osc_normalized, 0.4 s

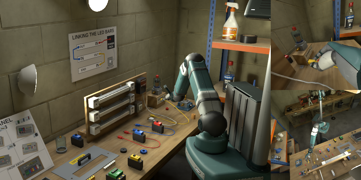R 55 -732 109, 51 -63 -58, -77 -64 2, 1, tips 15 36 124, 16 59 125, 7 45 63. Base. Camera 581 1018 822, -17 -93 -33, -98 18 0

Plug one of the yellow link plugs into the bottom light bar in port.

[-0.179, 0.176, 0.436, -0.113, -0.043, -0.098, 1.00, 0.000, 0.000, 0.000, 0.000, 0.000, 0.000, 0.000, 0.000, 0.000, 0.000, 0.000, 0.000]
